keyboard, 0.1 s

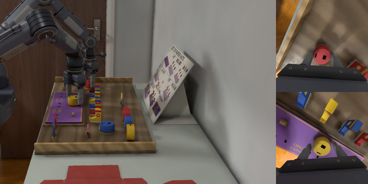R -259 573 1680, -1 100 -1, 69 0 -73, 74. L -230 593 2002, -1 100 0, 59 0 -81, 54. Base. Camera 631, 1 30 95, 100 -4 0

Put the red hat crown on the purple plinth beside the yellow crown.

R> r6 L> r6 s2 q1 x3
